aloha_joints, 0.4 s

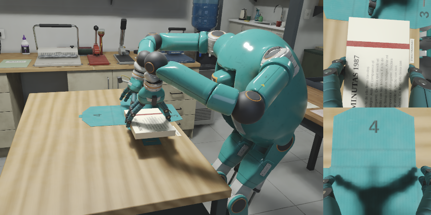R joints 100 50 -75 102 -112 81 -13, 560 -94 864, 34 -3 -94, -1 -100 2, 126, tips 0 -96 131, 12 96 133, -12 95 133. L joints 78 58 -38 95 -90 94 -130, 532 169 919, 0 -31 -95, -100 1 0, 126, tips 0 76 145, 12 -73 146, -12 -73 146. Torso joints 421. Base. Camera 778 1070 1335, -29 -89 -36, -95 30 4
[1.369, 1.013, -0.656, 1.663, -1.567, 1.645, -2.270, 1.00, 0.000, 0.076, 0.145, 0.012, -0.073, 0.146, -0.012, -0.073, 0.146, 1.737, 0.875, -1.316, 1.783, -1.961, 1.415, -0.231, 1.00, 0.000, -0.096, 0.131, 0.012, 0.096, 0.133, -0.012, 0.095, 0.133, 0.421, 0.000, 0.000, 0.000]

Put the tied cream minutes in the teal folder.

[1.369, 1.015, -0.655, 1.664, -1.564, 1.646, -2.270, 0.93, 0.000, 0.043, 0.152, 0.012, -0.048, 0.151, -0.012, -0.050, 0.151, 1.742, 0.887, -1.309, 1.792, -1.950, 1.421, -0.238, 1.00, 0.000, -0.097, 0.130, 0.012, 0.098, 0.132, -0.012, 0.097, 0.132, 0.422, 0.000, 0.000, 0.000]
